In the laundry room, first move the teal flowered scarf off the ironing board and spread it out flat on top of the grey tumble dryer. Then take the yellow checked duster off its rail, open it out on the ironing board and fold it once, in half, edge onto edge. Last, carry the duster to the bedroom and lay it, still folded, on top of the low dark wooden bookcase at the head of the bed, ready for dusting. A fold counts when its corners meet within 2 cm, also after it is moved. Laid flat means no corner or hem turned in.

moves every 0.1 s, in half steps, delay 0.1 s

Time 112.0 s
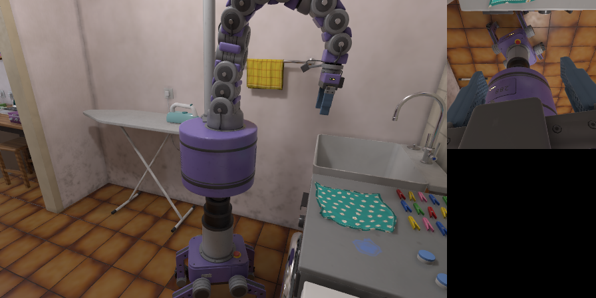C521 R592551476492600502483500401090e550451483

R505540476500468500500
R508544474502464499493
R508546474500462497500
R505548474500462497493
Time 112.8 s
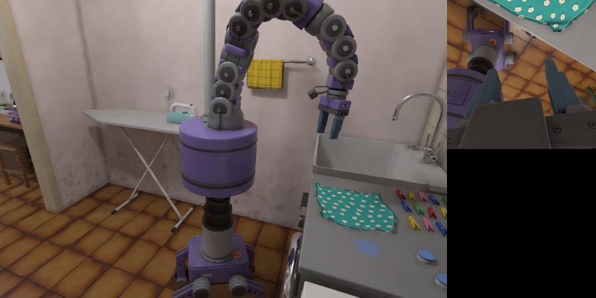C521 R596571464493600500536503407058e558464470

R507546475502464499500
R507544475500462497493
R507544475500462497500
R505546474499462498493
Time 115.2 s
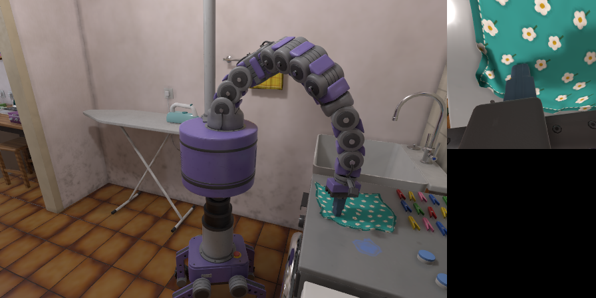C521 R605635438498600501600502506000e578518447

hold
R497498502
hold
hold
R498500501
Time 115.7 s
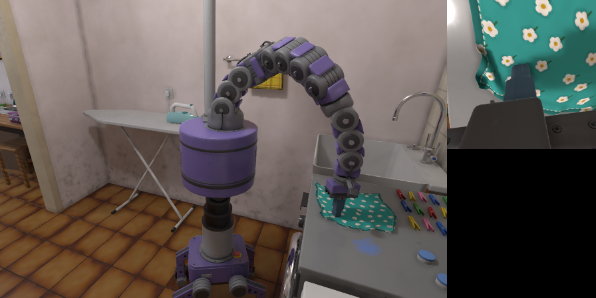C521 R605635438498600500600502506000e578519447

R497500502500500500513
R491500502
R486500501500500500526
R483500500
R481500501500500500522
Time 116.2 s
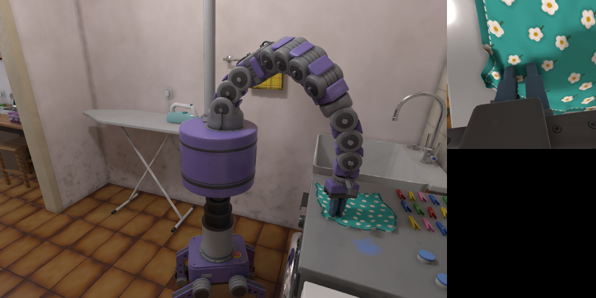C521 R603635438498600500600502506019e577518446

R481500501
R482498499498500501519
R484498499
R484500499500498500518
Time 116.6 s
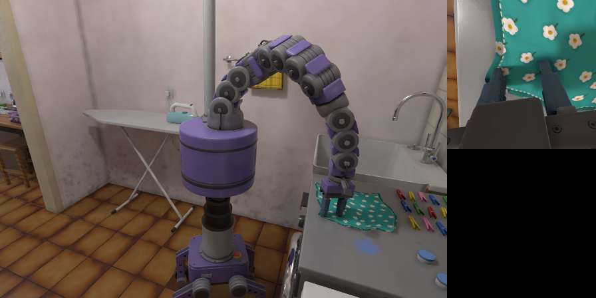C521 R600635438498600500600502506049e574518444

R483498500
R483498500500500500518
R483498500
R481498501500500503518
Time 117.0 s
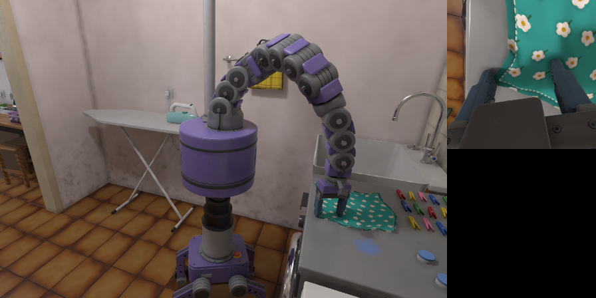C521 R597635438499600500600501506076e571517442

R480498500
R484498499
R489498498
hold
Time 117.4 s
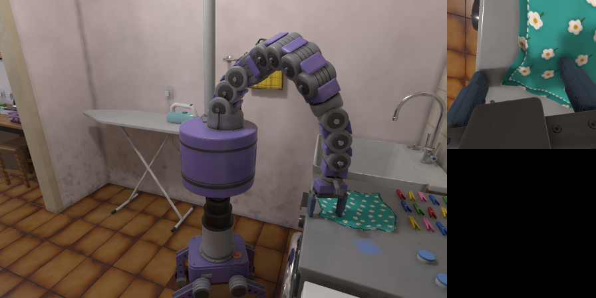C521 R593635438498600501600502506094e569517441

hold
hold
R496486501500500500500
R496472501
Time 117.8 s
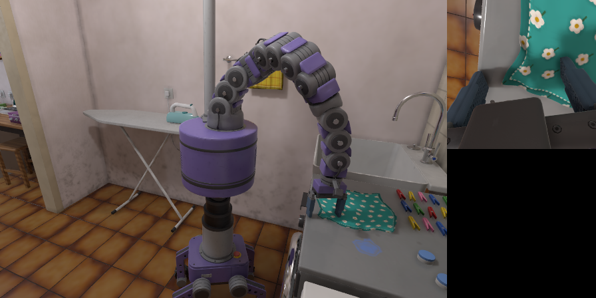C521 R593634438498600501600502506094e569517441

R494448499
R493430498498500501500
R497414490
R505406479497502500500
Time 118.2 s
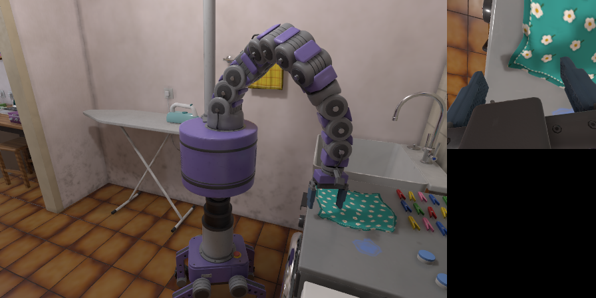C521 R592620436498600500600502506094e563505441

R507404472497504500500
R510404470497502500500
R511406467497502500500
R511404465494504499500
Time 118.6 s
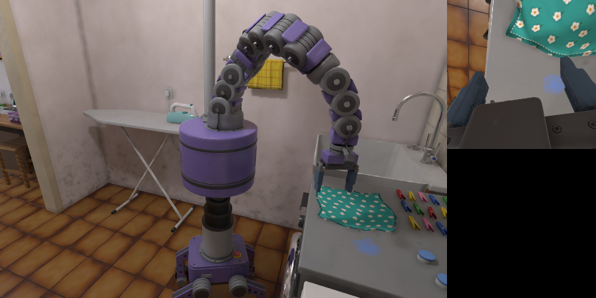C521 R594603430499600498600501504094e558495443

R512404469494504499500
R511404467496502501500
R514404465496502498500
R512406469496502498500
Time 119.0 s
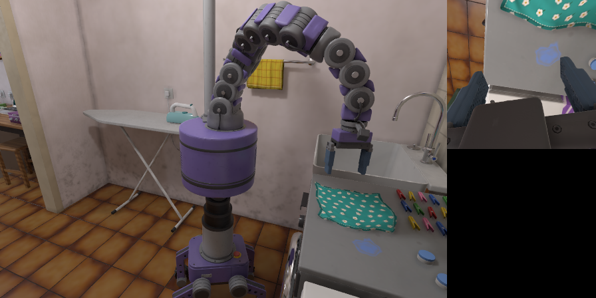C521 R597583423499600494600501502094e554484445

R509412471496504501500
R509424476496502501500
R507444480497502500500
R503464490
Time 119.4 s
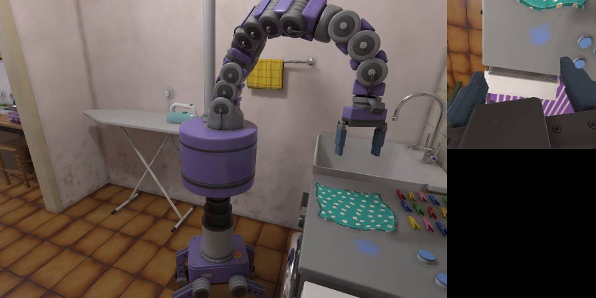C521 R599566416500600492600500500094e554475448

R499482496
hold
hold
R498496501
R498498501500500500496
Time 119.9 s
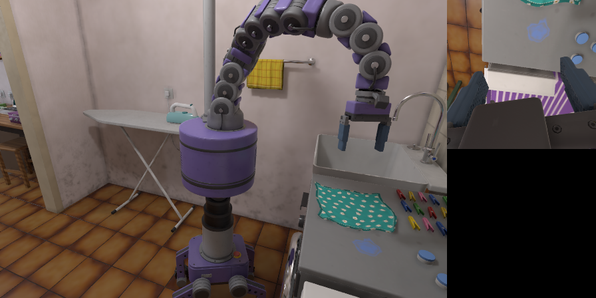C521 R600563415500600491600500500094e555473449

R504508505
R510522507500502500484
R524544512500504500500
R536564516502504499481
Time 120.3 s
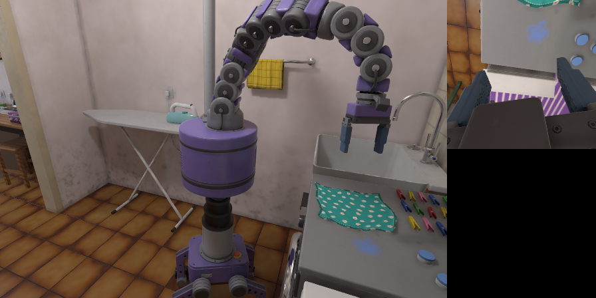C521 R601566416500600492600500499081e557475449

R545578517503504498500
R547584520503506498478
R545590521503506500500
R550590520502506499479
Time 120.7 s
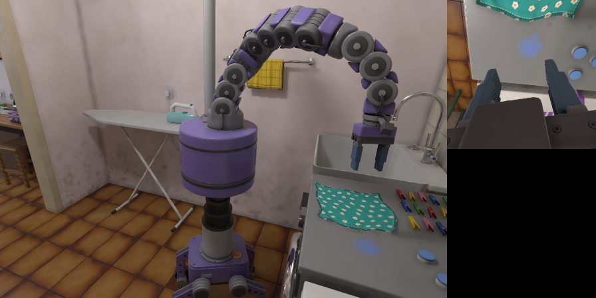C521 R610582419499600494600500495054e568486449

R550588520503506498500e567580520
R550588520503506498479
R549590523502506499500
R550588520502504499482
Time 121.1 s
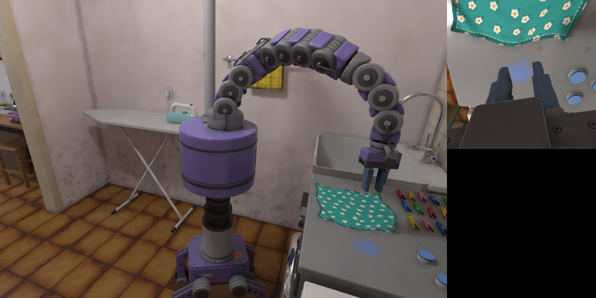C521 R621602423499600497600501491024e583502453

R550586520502504496500
R546582516502506496491
R533572508
R522562499
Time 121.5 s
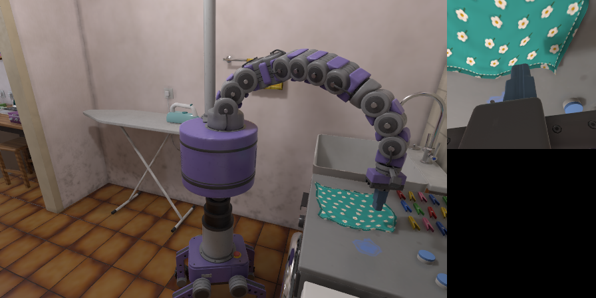C521 R632622427499600499599501487000e598519457

R517548483
R520534466
R527518443
R537500426e520564456
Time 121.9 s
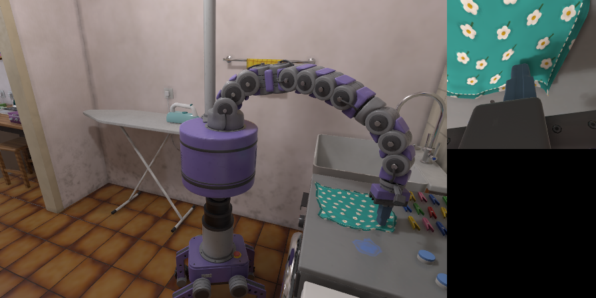C521 R636633423499600500599501486000e604532456

R537480428
R530456436499500498515
R507432462
R478416491497500500532
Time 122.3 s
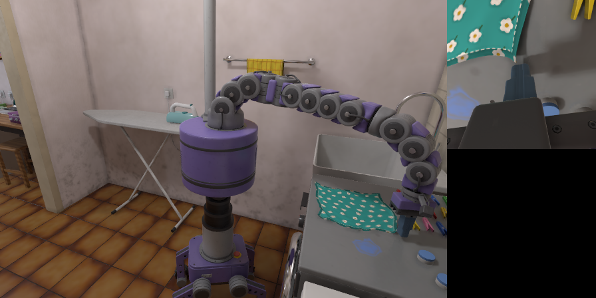C521 R644630407499600499599501486003e606544447

R460406510496498501500e480374500
R451412514496498501500e467378499
R443408514496498501524
R443406517496498501500
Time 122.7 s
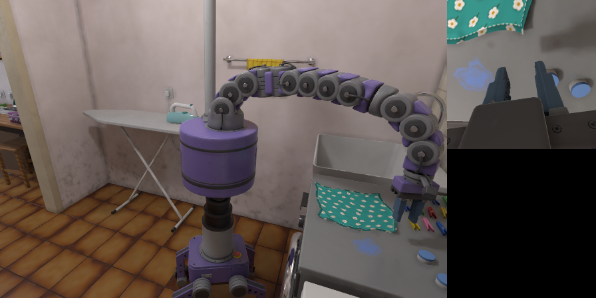C521 R638614407500600497599500487035e602522447

R445410516496498501529
R442408515497498502500
R440408517495496504527
R445416516
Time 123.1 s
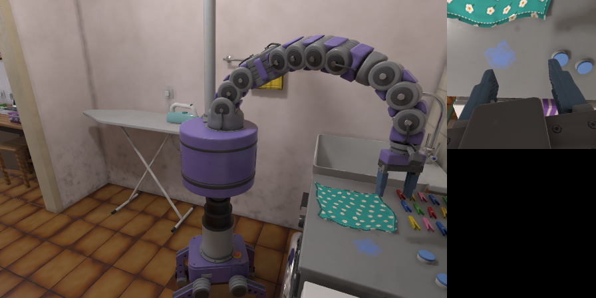C521 R627594411500600494599499489070e588499448

R454426512497498502515
R466446508
R479466505
hold
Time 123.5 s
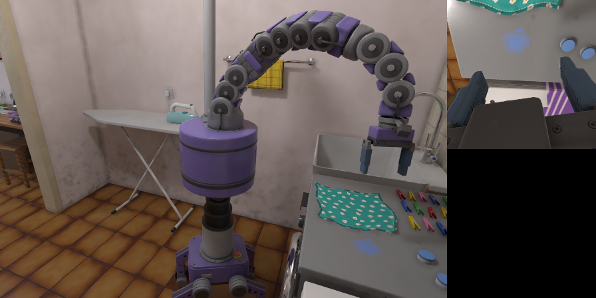C521 R618579413500600491600499491094e577484449

R497494502500500500500
hold
R497496502
B500500501
